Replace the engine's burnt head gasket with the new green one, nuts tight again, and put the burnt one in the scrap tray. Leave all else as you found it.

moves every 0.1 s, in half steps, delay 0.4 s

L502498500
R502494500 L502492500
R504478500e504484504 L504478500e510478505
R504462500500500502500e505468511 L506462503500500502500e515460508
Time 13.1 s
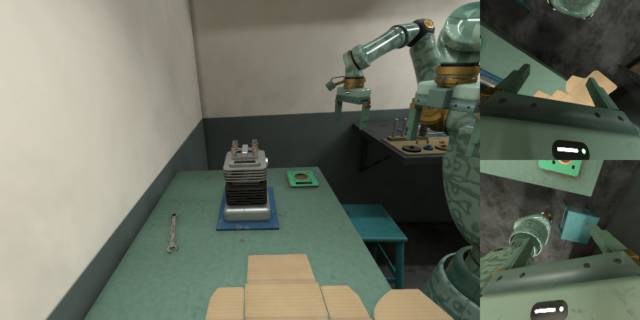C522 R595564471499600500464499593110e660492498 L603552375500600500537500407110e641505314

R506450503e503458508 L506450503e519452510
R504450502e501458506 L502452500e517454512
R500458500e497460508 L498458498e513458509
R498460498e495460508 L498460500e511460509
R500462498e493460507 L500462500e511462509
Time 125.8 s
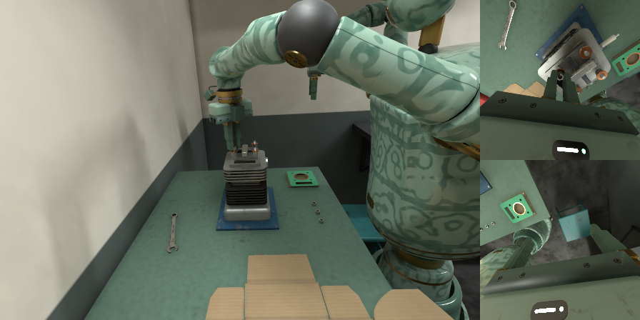C522 R573544514500600501520499598110e643472506 L493562417500600500571500571012e527495355

L500498500500390500500
L500498500498390500500e509488509
L500498500498390500500
L500498500498390500500
L500498500500392500500
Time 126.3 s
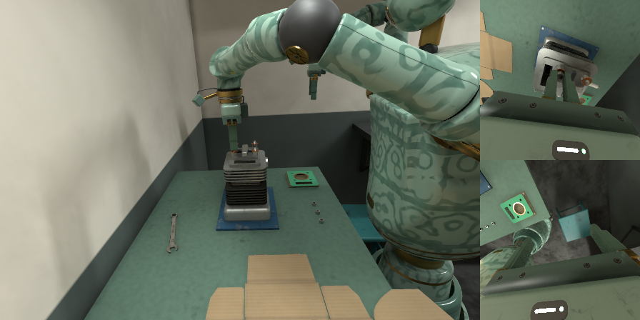C522 R573544514499600501520499598110e643472506 L493562417500600500473500596012e528494355

L500498500500392500500
L500498500498398500500
L500494498498436500500
L500488500500478500500
L500486500
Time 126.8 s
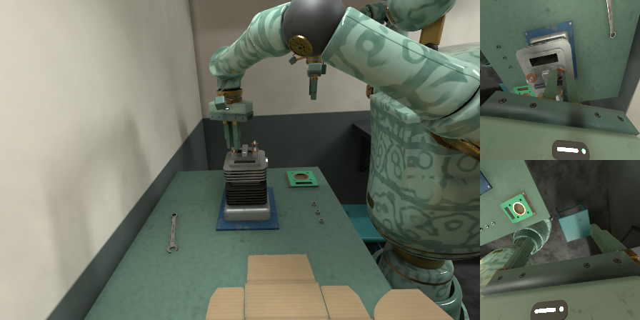C522 R573544514500600501520499598110e643472506 L493562417500600500403500525012e530491357

L502486500
hold
hold
hold
hold
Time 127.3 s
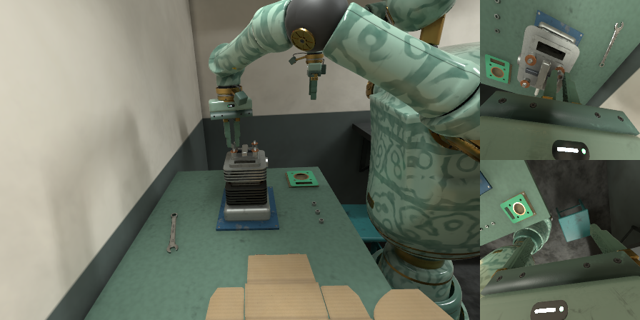C522 R573544514500600501520499598110e643472506 L492559418500600500401500486012e531490358

hold
L510492501500506500500
L524486504500518500500
L551484511500538500500
L577488518500558500500
L594496522500572500500
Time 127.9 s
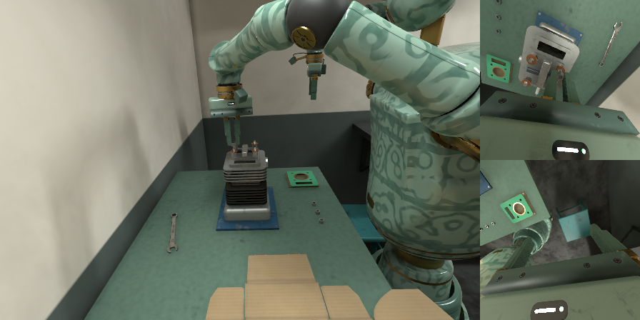C522 R573544514500600501520499598110e643472506 L493559418500600500401500487012e531489358

L598508524500580498500
L592530521500582498500
L583554518500582498500
L575570518500582498500e492520521
L571578517502582500500
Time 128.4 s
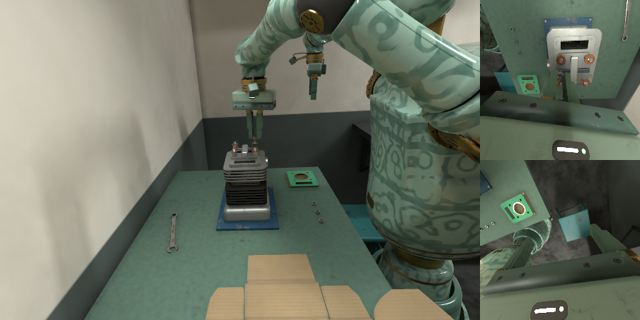C522 R573544514500600501520499598110e643472506 L511556422499600500407499536012e534484356

L569582517502580500500
L569582517500580498500
L567582515500580498500
L563582514502580500500
L557586514502580500500
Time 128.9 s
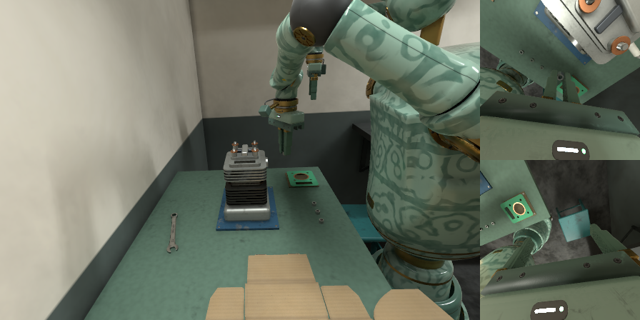C522 R573544514500600501520499598110e643472506 L535576429499600500468500595012e532490364

L551588511500576500500
L537580508500558500500
L522566504502540500500e490558519
L510552501502520500500e483564506
L502542500e486552501
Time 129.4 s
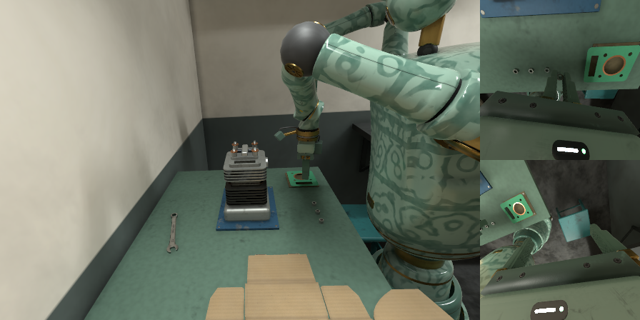C522 R573544514499600501520499598110e643472506 L550598433500600500537500593012e531501375

L500530500500500500500e490540499
L500518500e492524495
Le498512500
hold
hold
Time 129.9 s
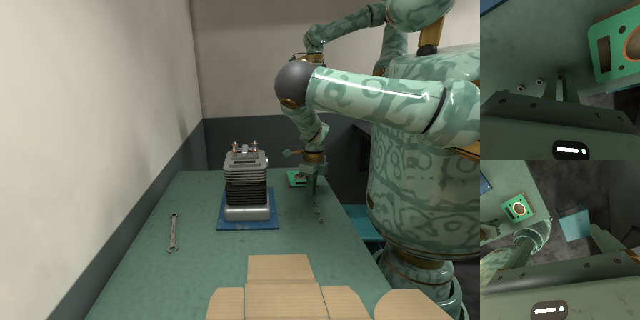C522 R573544514499600501520499598110e643472506 L554615434500600500560500580012e529518381

hold
hold
L500504500500500500510
L500504500500500500509
hold
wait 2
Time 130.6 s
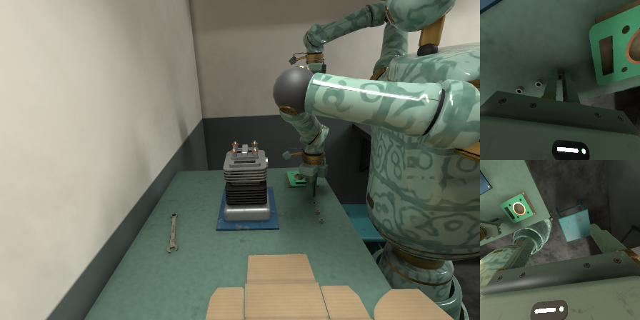C522 R573544514500600501520499598110e643472506 L554615434500600500560500580012e528519380

hold
L500496498
L500490498
L502480500
L502468500
L496456498500502500500
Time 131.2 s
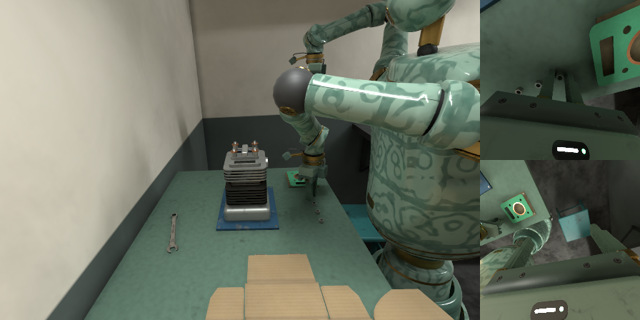C522 R573544514499600501520499598110e643472506 L554616434500600500560500580021e528519380

L488450495500508500500
L479442492500516500503
L467432489500524500500
L459426486500530500500
L453424483500534500500
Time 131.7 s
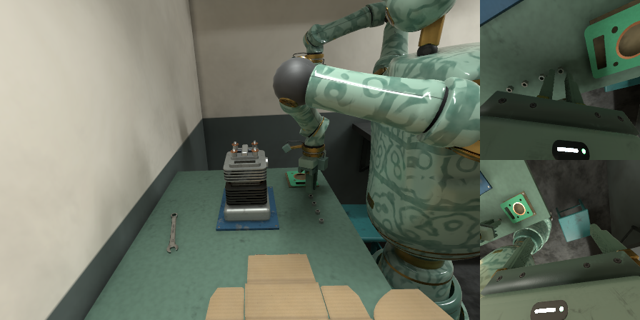C522 R573544514499600501520499598110e643472506 L553607434500600500561500579021e528515379

L452422481500534500500
L451422483500534500500
L451424483500534500503
L451424483498534500500
L449424483498536500500
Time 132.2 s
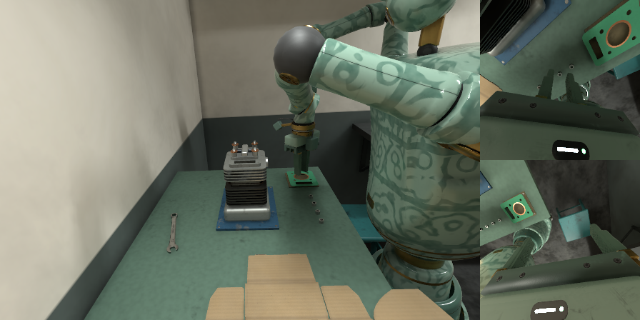C522 R573544514499600501520499598110e643472506 L541585429500600500582500558024e527500365

L450426481500536500500
L446434480500534500503
L438446478500534500500
L432464477500532500500
L430482477500530500500
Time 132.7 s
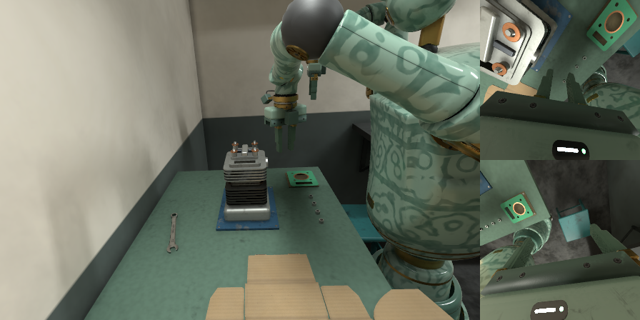C522 R573544514499600501520499598110e643472506 L528564424500600500596500528027e529491354

L442500478500524502500
L463518486500516502500
L482528494500508500500
L494532497
L500530500
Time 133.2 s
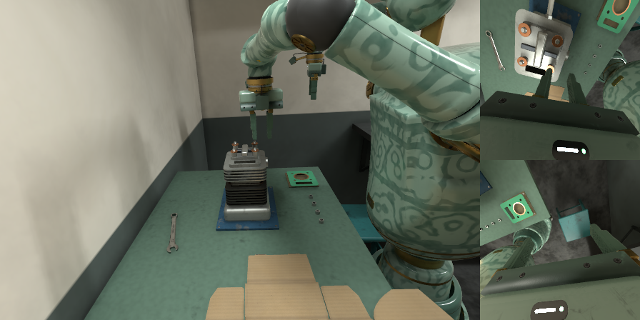C522 R573544514499600501520499598110e643472506 L511556418501600501600499502030e529490349

L500522500500500502500
L502512500
hold
hold
hold
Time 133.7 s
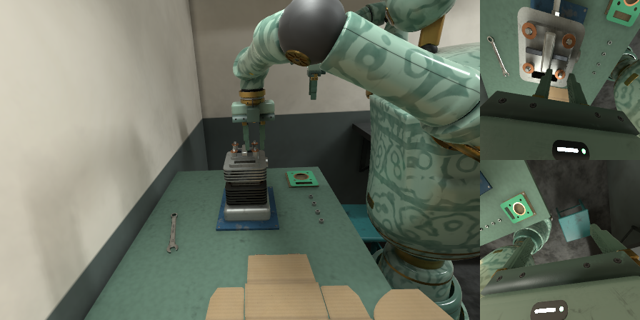C522 R573544514499600501520499598110e643472506 L507564417500600500600500496030e526495349

hold
hold
L500500498500500500470
hold
hold
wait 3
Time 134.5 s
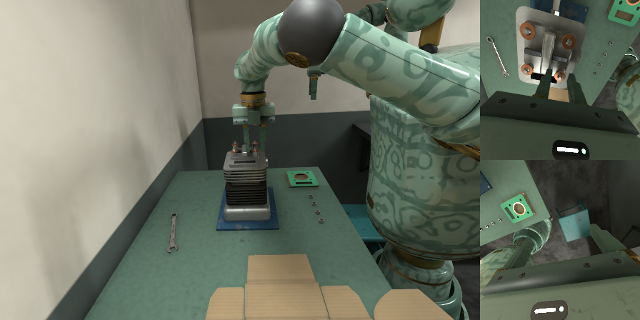C522 R573544514499600501520499598110e643472506 L508564417500600500600500496020e526495348

L500496500
L500492500
L502484500
L502474500
L504470498
L511470495
L528478485
L549490473
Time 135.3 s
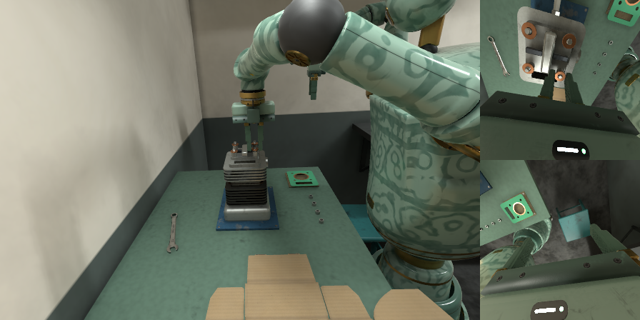C522 R573544514500600501520499598110e643472506 L508562417500600500600500496020e527493348

L566508466
L572530463e503494466
L566552466
L555570471
L545584476
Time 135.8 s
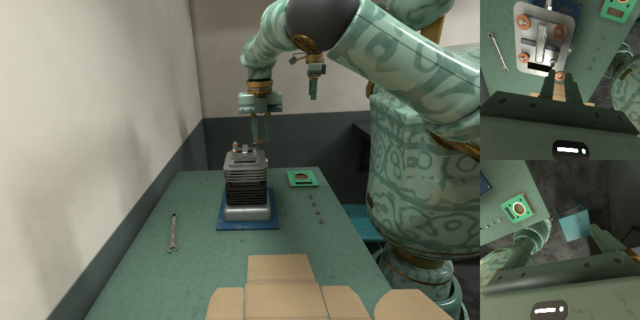C522 R573544514500600501520499598110e643472506 L516557413499600501600501496020e529489342

L536592482
L532596483
L532596485
L530596485
L528594485500500500500
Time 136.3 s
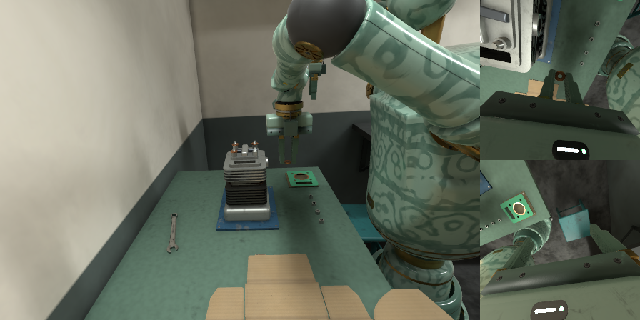C522 R573544514500600501520499598110e643472506 L530573406500600500600500496020e527493338

L523584488
L517570492
L509556495
L502544498
L502532500
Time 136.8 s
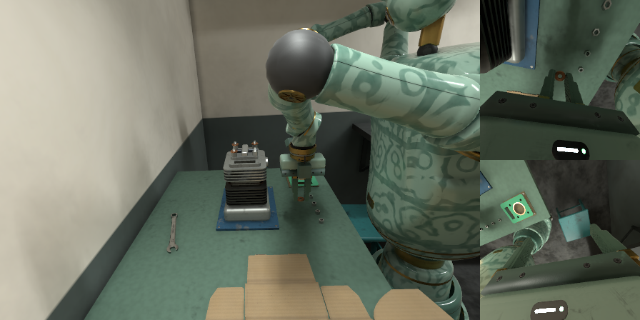C522 R573544514499600501520499598110e643472506 L539602401500600500600500496020e520510344

L502520500
L500510498
L500504498
hold
hold
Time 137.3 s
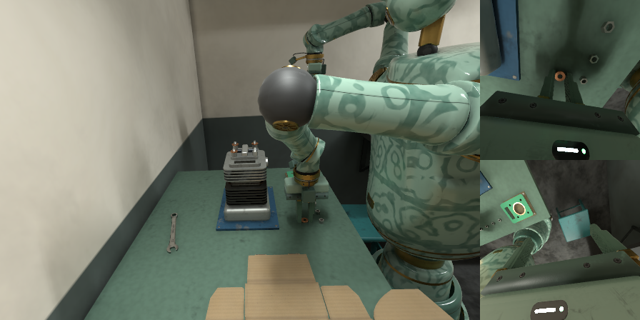C522 R573544514499600501520499598110e643472506 L541615401500600500600500496020e518519347

L500502498500500500511
hold
hold
hold
hold
hold
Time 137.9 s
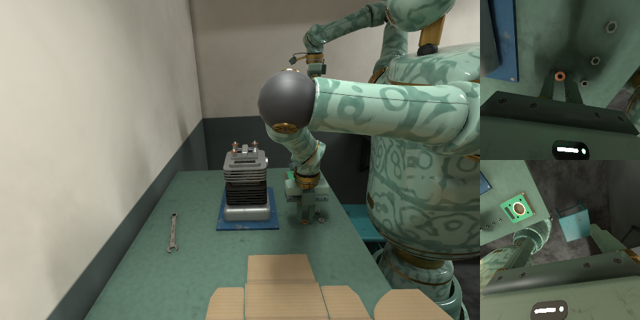C522 R573544514500600501520499598110e643472506 L541616401499600500600501496030e518519347

L502500498
L502492498
L502478500
L500464500
L496450502e509462493
L489434507e511450487
L483420512e514448485
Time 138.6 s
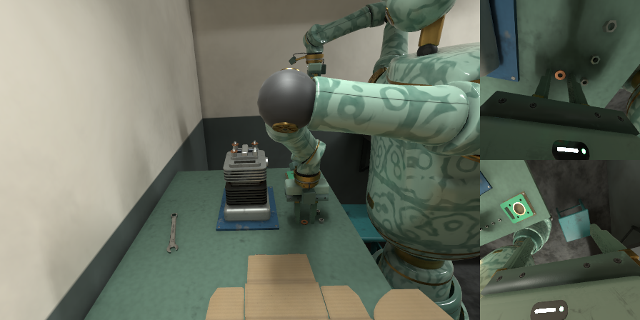C522 R573544514500600501520499598110e643472506 L541614401500600500600500496031e519517346

L476410518e518446484
L472402519
L472400519
L472402519
L470404521
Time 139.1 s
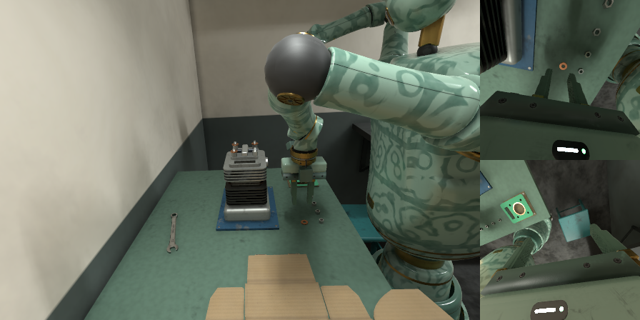C522 R573544514500600501520499598110e643472506 L537595403499600500600501496031e522504342

L463410526
L455418532
L446432539
L435450546
L424470553500500500500
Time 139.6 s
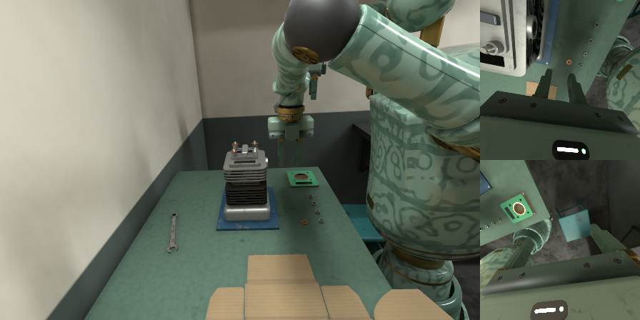C522 R573544514499600501520499598110e643473506 L528568409500600500600500496031e528491340

L416486558
L416496560
L418500556
L433508546
L455520530
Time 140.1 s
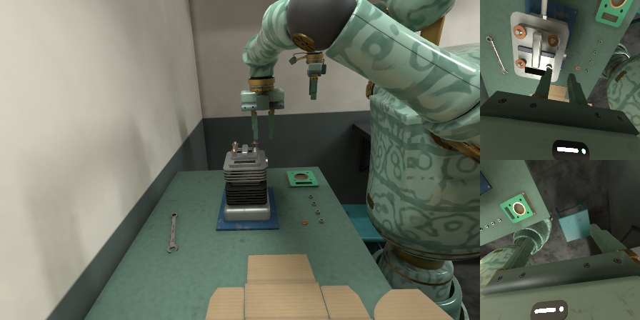C522 R573544514500600501520499598110e643472506 L509555422501600500600499496031e529491353

L474530516
L489538505
L498534500
L500524500
L502514500
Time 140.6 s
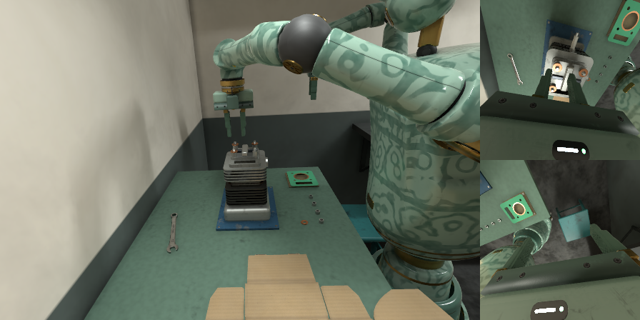C522 R573544514499600501520499598110e643473506 L494559432501600500600499496031e529500369

hold
L500500498
hold
hold
hold
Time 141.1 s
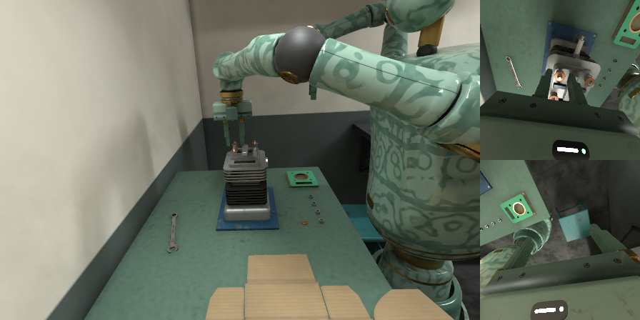C522 R573544514499600501520499598110e643473506 L493564432500600500600500496031e528503369

L500500500500500500469
hold
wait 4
L502496498
L502492498
L500482500
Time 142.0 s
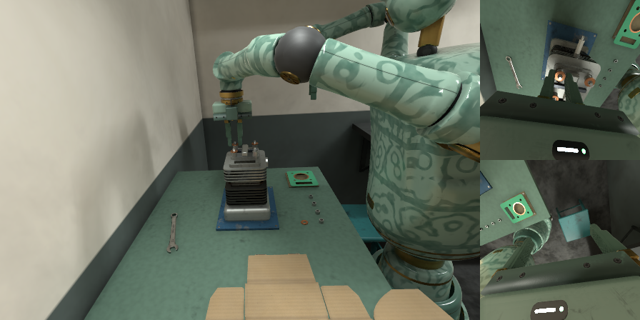C522 R573544514499600501520499598110e643473506 L493564432500600500600500496020e528503369

L500474500
L506470497
L513470493
L532476485
L557486474
L578494464
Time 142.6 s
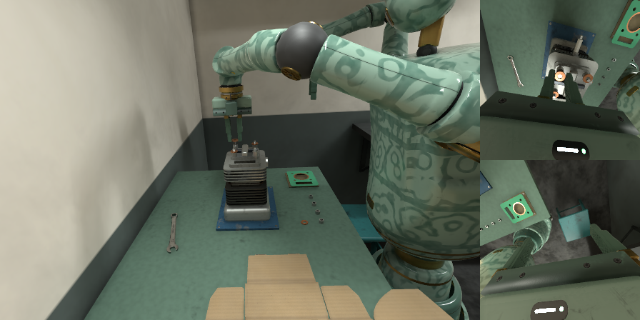C522 R573544514500600501520499598110e643473506 L494559432500600500600500496020e529500369

L591500457e504462438
L593510457
L588526461
L576548465
L563568470
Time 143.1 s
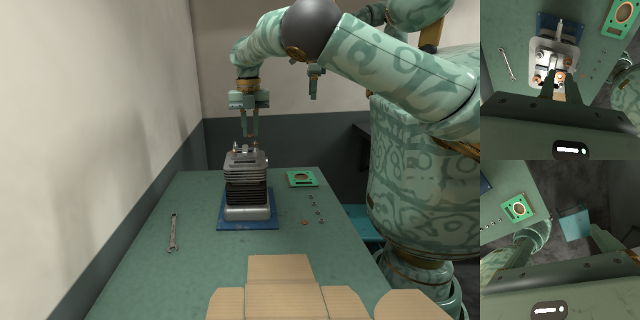C522 R573544514500600501520499598110e643472506 L510556425499600500600501496020e530491356

L551582477
L542590480
L538596484
L534600485
L529598487
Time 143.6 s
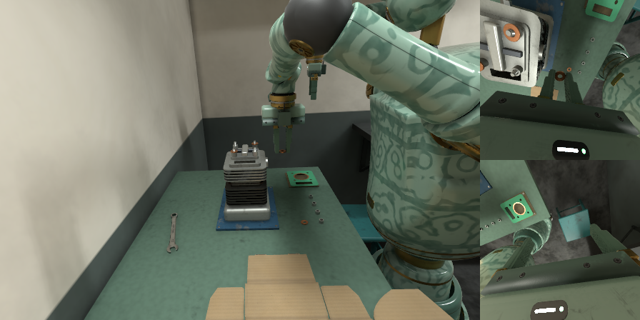C522 R573544514500600501520499598110e643472506 L530571417500600500600500496020e527493348

L529596487
L525588488
L519574492
L511558495
L504546498
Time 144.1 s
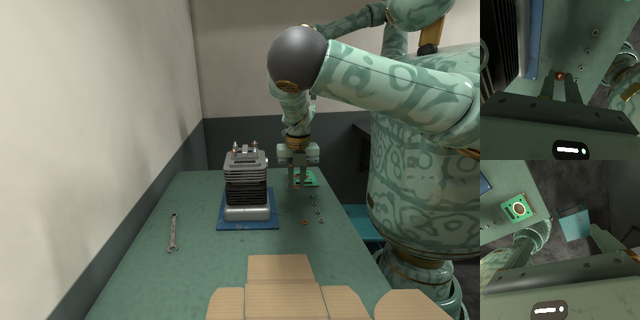C522 R573544514499600501520499598110e643472506 L539599413500600500600500496020e522507353

L500534498
L500522500
L500512500
hold
hold
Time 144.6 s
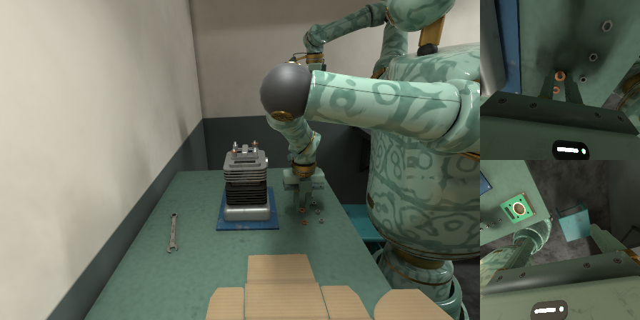C522 R573544514499600501520499598110e643472506 L541614412500600500600500496020e520516357

hold
L500504500500500500511
hold
hold
hold
hold
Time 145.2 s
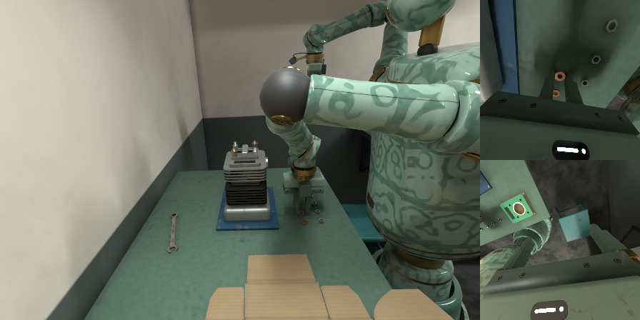C522 R573544514499600501520499598110e643472506 L541616412500600500600500496024e520518358

hold
L504500498
L504494498
L502480500
L500466500
L498454502
L493440505
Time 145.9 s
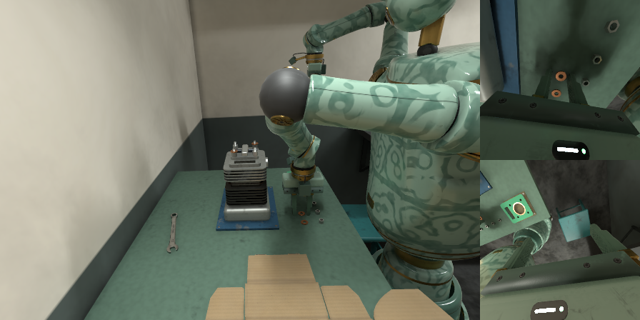C522 R573544514500600501520499598110e643472506 L541616412500600500600500496031e520518357

L485426509e512446485
L481414512
L476406516
L474404516
L474404516
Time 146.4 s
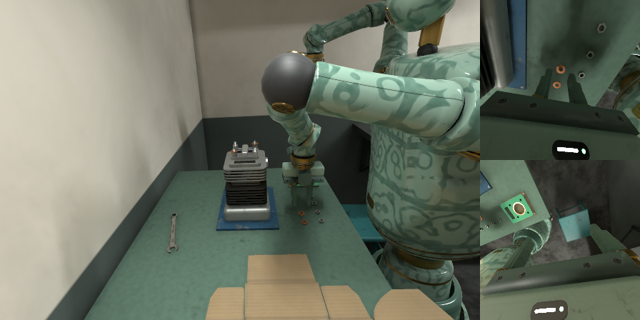C522 R573544514500600501520499598110e643472506 L540603413500600500600500496031e522508354

L472406517
L466410521
L459416526
L450428533
L442442538
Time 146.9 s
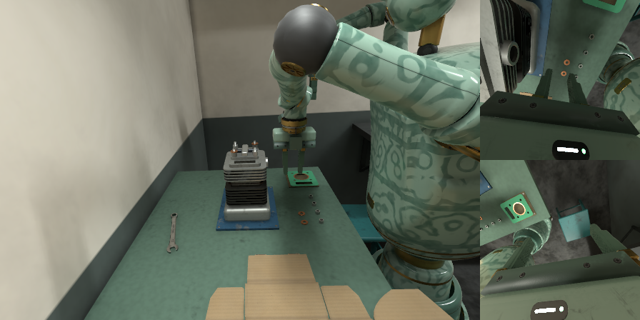C522 R573544514500600501520499598110e643472506 L534580416500600500600500496031e526497350

L435460542
L434480542500500500500
L444500535
L464518522
L481530510
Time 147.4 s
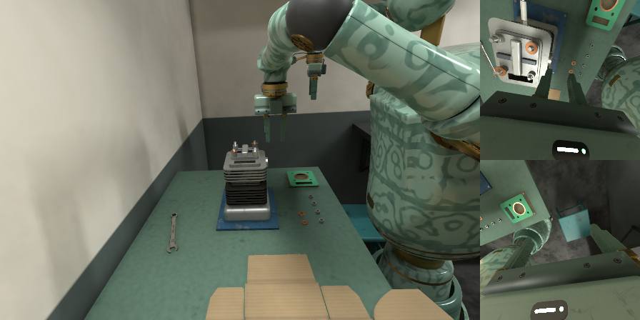C522 R573544514499600501520499598110e643472506 L519557425500600500600500496031e530490356

L494534501
L500530500
L500522500
L500512500
L502504498
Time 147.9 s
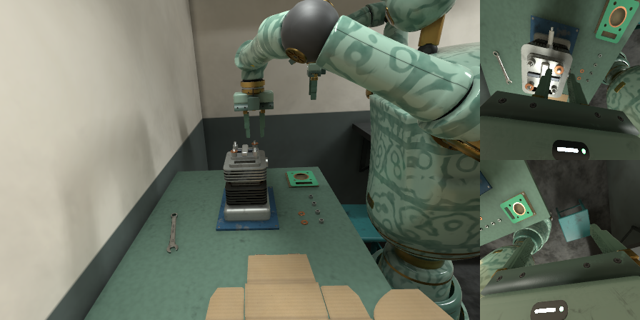C522 R573544514499600501520499598110e643472506 L508560432500600500600500496031e529495363

L502500498
hold
hold
hold
L500500500500500500469
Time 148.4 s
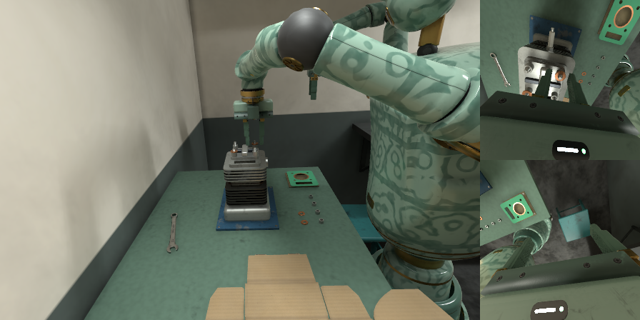C522 R573544514499600501520499598110e643472506 L508564432500600500600500496031e528497363

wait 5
L502496498
L502492498
L500484500
L500476500
L504470498
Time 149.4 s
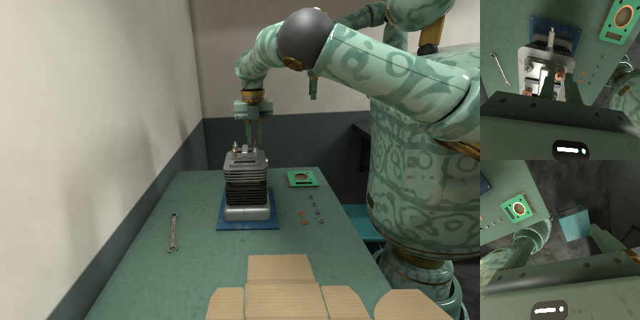C522 R573544514500600501520499598110e643472506 L508564432500600500600500496020e528497363

L510470497
L527478493
L552490485
L568508479
L575532477
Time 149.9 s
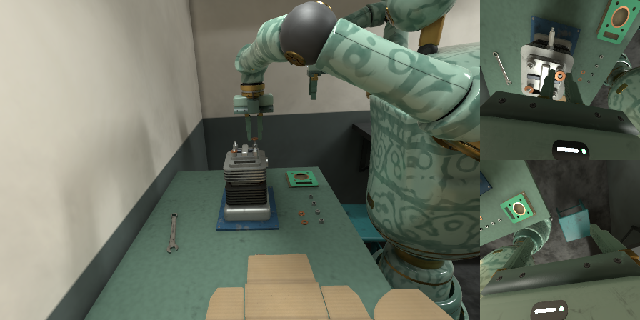C522 R573544514500600501520499598110e643472506 L509559432500600500600500496020e530494363

L568554481
L556574484
L544586486e485528505
L535592489
L533596491
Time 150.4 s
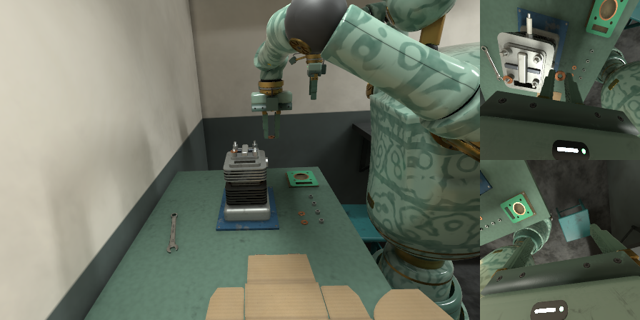C522 R573544514499600501520499598110e643472506 L523560428499600500600501496020e530491357

L531596491
L529594491
L527592491
L523582492
L517568496
